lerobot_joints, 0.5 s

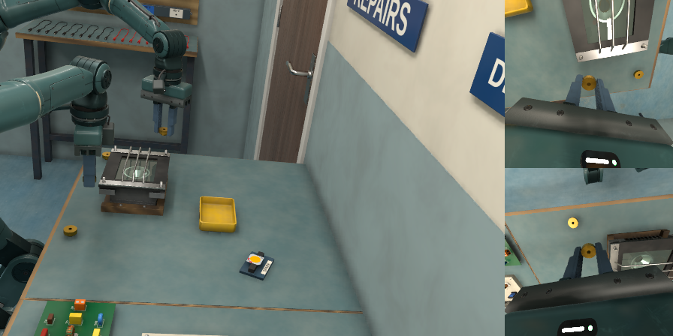R joints 107 55 -103 123 -81 86 -115, 370 -207 115, -1 0 -100, -2 100 0, 24. L joints 113 7 -120 71 122 -75 114, 524 25 125, -1 -1 -100, -87 49 0, 24. Torso joints 314. Base. Camera 456 -1119 623, 23 86 -45, 97 -19 13
{"right_j1.pos": 107.1, "right_j2.pos": 55.5, "right_j3.pos": -102.7, "right_j4.pos": 123.3, "right_j5.pos": -80.6, "right_j6.pos": 86.4, "right_j7.pos": -115.0, "right_grip.pos": 22, "left_j1.pos": 113.2, "left_j2.pos": 7.3, "left_j3.pos": -119.5, "left_j4.pos": 71.3, "left_j5.pos": 121.9, "left_j6.pos": -74.7, "left_j7.pos": 114.2, "left_grip.pos": 22, "t1.pos": 314.0, "forward.pos": 0.0, "left.pos": 0.0, "turn_left.pos": 0.0}

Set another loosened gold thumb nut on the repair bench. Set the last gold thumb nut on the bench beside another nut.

{"right_j1.pos": 103.5, "right_j2.pos": 69.1, "right_j3.pos": -110.2, "right_j4.pos": 129.2, "right_j5.pos": -90.6, "right_j6.pos": 81.7, "right_j7.pos": -56.4, "right_grip.pos": 13, "left_j1.pos": 105.7, "left_j2.pos": 16.2, "left_j3.pos": -117.5, "left_j4.pos": 79.6, "left_j5.pos": 110.7, "left_j6.pos": -70.6, "left_j7.pos": 57.3, "left_grip.pos": 13, "t1.pos": 314.3, "forward.pos": -0.1, "left.pos": -0.1, "turn_left.pos": 0.0}
